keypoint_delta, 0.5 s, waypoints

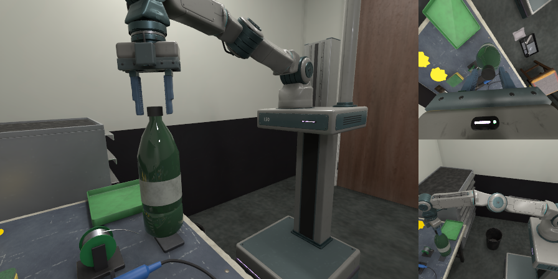R -111 7 412, 0 100 1, 100 0 4, 48. Camera 1028, -1 18 98, 100 4 0

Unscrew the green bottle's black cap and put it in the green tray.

R501501499532499562466500440
